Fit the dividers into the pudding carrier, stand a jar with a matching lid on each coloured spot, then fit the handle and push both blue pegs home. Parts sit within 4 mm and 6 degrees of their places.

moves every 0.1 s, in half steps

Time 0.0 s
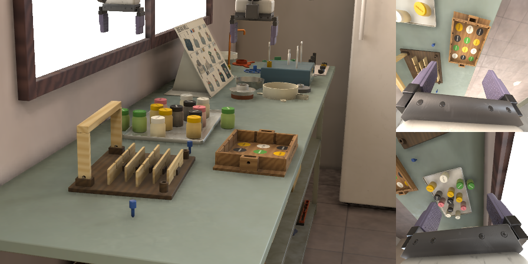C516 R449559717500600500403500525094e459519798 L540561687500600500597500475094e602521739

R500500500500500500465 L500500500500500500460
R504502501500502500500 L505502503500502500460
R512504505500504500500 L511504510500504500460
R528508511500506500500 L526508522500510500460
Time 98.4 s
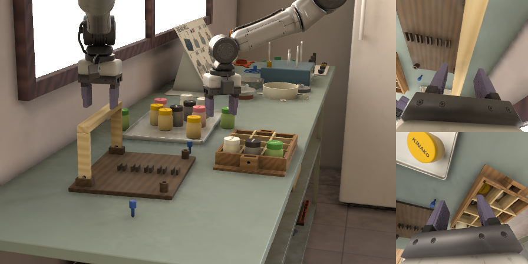C516 R520613699500600500594500535059e592530715 L445595640500600500402500518055e457508569

R485498607502514499500e497512550
R485498607502512499500
R487498607500512500500
R485498607500514500500
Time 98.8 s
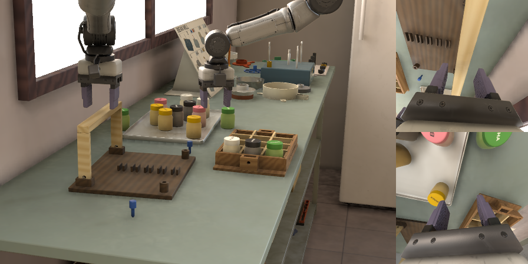C516 R517612722500600500597500525059e591532726 L445595640500600500402500518055e457508569

R487498607500514500500
R485498609500514500500
R485498609500514500500e482508558
R485498607500512500500e480508559
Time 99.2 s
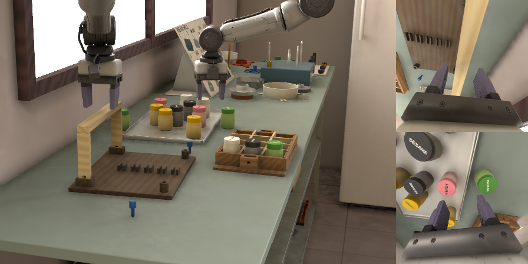C516 R513612749500600500599500514059e588534737 L445595640500600500402500518055e457508569

R487498607500512500500e479506555
R486498605502514499500e476506552
R487498601502514499500
R488502588500510500500
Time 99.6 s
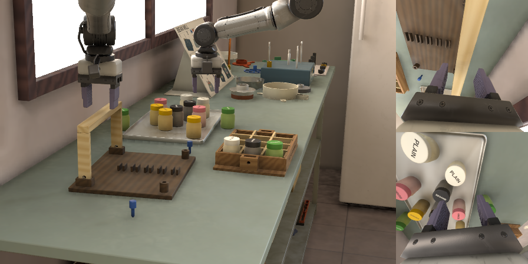C516 R510612771500600500600500504059e582536748 L445595640500600500402500518055e457508569

R493508566500508500500
R494516541
R498522517500502500500
R501518504
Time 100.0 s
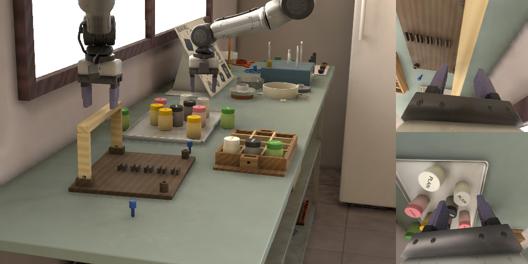C516 R508614781500600500600500500059e578536753 L445595640500600500402500518055e457508569

R499510498
hold
hold
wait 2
R500506500
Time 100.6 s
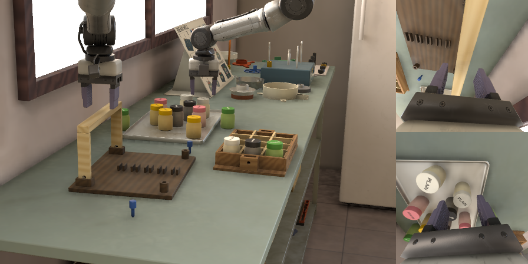C516 R508616781500600500600500500059e578537753 L445595640500600500402500518055e457508569

R500512500
R499522498
R499530498
R499526498
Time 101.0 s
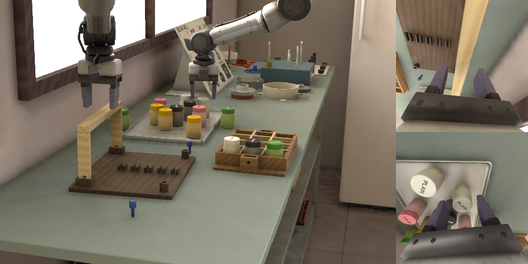C516 R508620781500600500600500500059e575537753 L445595640500600500402500518055e457508569

R498516501
R500508500
R500502500
hold
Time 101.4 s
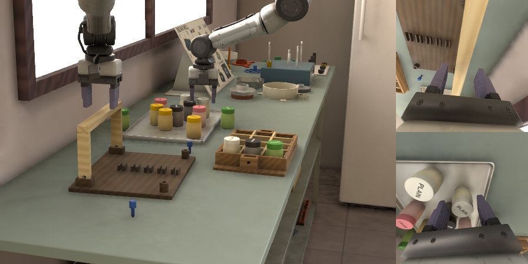C516 R508623781500600500600500500059e574538752 L445595640500600500402500518055e457508569

R500500500500500500475
hold
R500500500
hold
hold
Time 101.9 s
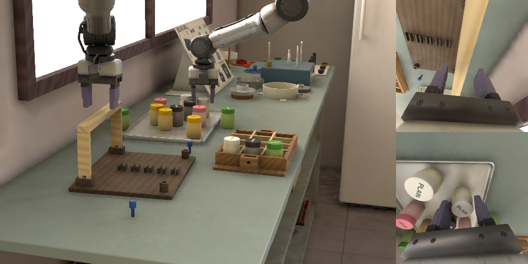C516 R508623781500600500600500500044e574538752 L445595640500600500402500518055e457508569

hold
hold
hold
R500498500500500500491
R500490500
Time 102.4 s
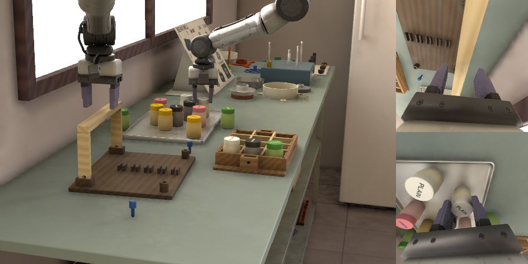C516 R508622781500600500600500500040e574538752 L445595640500600500402500518055e457508569

R500478500
R501460502
R501442502
R502430499
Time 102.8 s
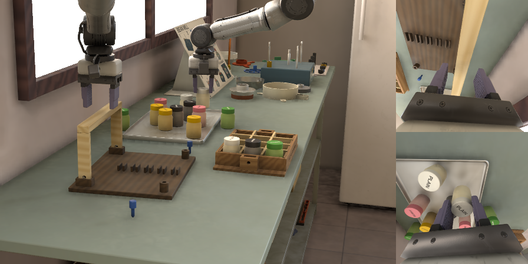C516 R508612781500600500600500500039e578536753 L445595640500600500402500518055e457508569

R502430493
R510448475500496500500e532488498
R519472454500494500500e536488486
R529490430500492500500
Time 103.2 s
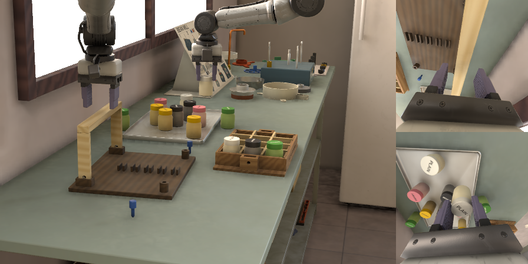C516 R511603774500600501600500503039e585534752 L445595640500600500402500518055e457508569

R533500415500488500500
R537504405500488500500
R538504403500488500500
R538504403500488500500
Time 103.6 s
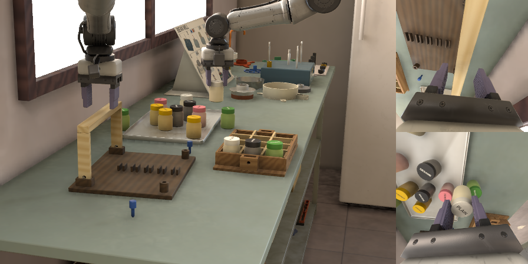C516 R519603754500600501599500512039e594531741 L445595640500600500402500518055e457508569

R538504403498486501500
R538502403498486501500e536478457
R540502402499488498500e534476458
R540504402500488500500
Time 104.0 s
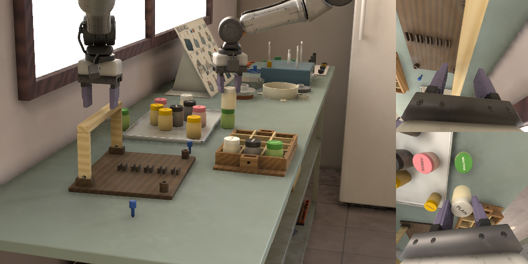C516 R528604733500600500598500521039e602526732 L445595640500600500402500518055e457508569

R538504403500488500500
R538504403500488500500
R538502403500486500500
R540502402500486500500e520476459
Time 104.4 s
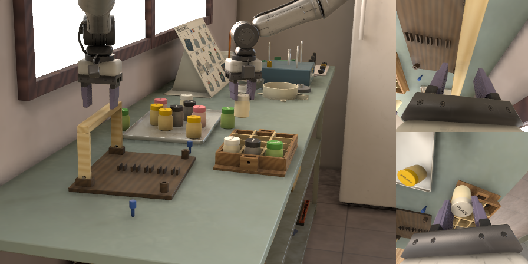C516 R537605712500600501595500531039e608521721 L445595640500600500402500518055e457508569

R540502402498488501500
R538502403498488501500
R538504403499488498500
R538504403499488498500
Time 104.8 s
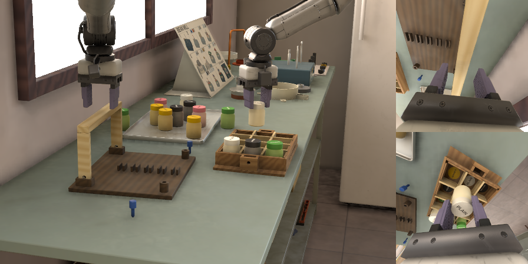C516 R545606691500600500592500540039e611515711 L445595640500600500402500518055e457508569

R538502403500488500500e504478460
R539502407500488500500
R537504412500488500500
R529508428498490501500
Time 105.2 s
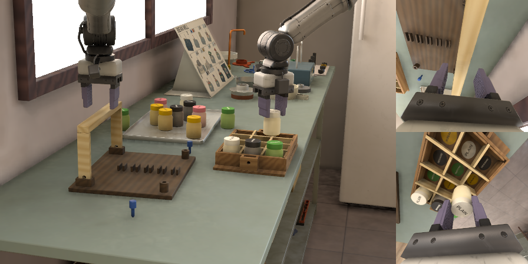C516 R553607672500600500588500548039e611511702 L445595640500600500402500518055e457508569

R521512447498492501500
R511518472
R504518491
R500512500
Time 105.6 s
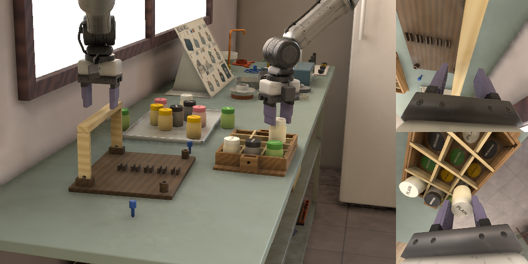C516 R556610666500600500587500550039e609511699 L445595640500600500402500518055e457508569

hold
hold
hold
R500508500
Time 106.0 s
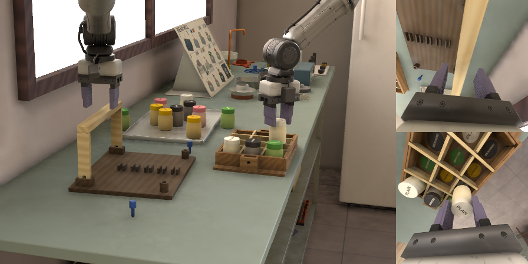C516 R556611666500600500587500550039e609511699 L445595640500600500402500518055e457508569

R500518500502500499500
R500530500
R500538500
R500536500
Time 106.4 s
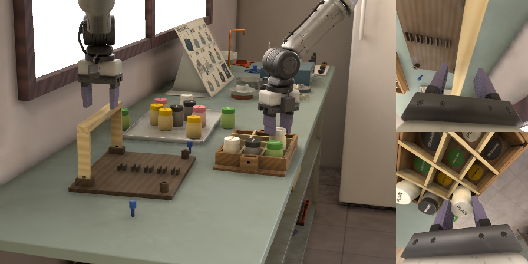C516 R556618666500600501587500550039e606514698 L445595640500600500402500518055e457508569

R500528500e484518508
R500520500
R501514502
R500506500
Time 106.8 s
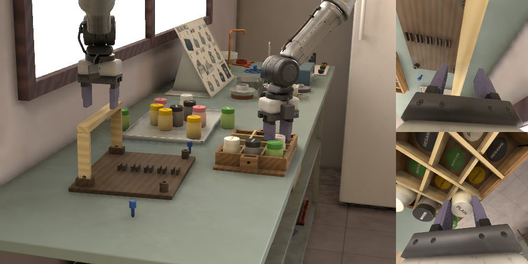C516 R556622666500600501587500550039e603517699 L445595640500600500402500518055e457508569

hold
hold
R500500500
R500500500500500500510
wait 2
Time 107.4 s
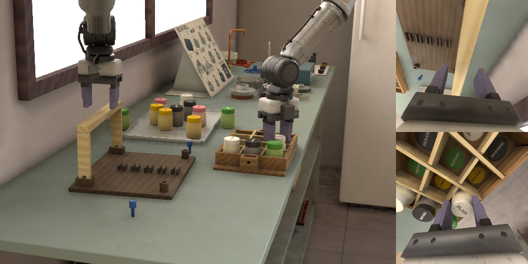C516 R556622666500600501587500550046e602517699 L445595640500600500402500518055e457508569

hold
R500498500
R500490500
R498480501500500500510
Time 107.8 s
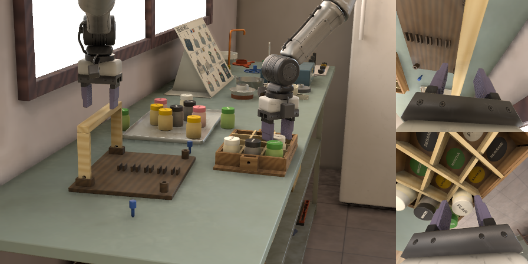C516 R556620666500600501587500550054e603517699 L445595640500600500402500518055e457508569

R492466508
R480460520
R461472539
R441488559
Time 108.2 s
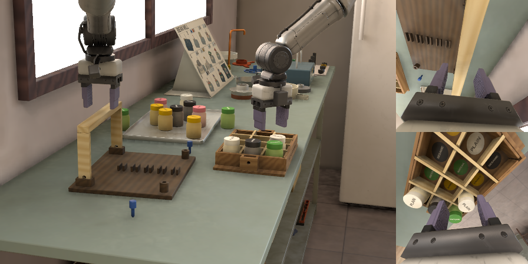C516 R550614672500600500587500550059e606515701 L445595640500600500402500518055e457508569

R426496571e478534535
R422498574
R423498576
R423496576
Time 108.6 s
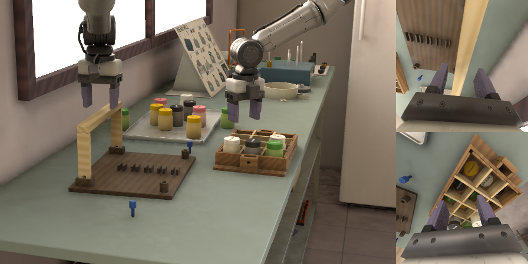C516 R533613688500600500587500550059e600522708 L445595640500600500402500518055e457508569

R421496577
R421496577e454540539
R421496577e451540542
R423498576e448536539
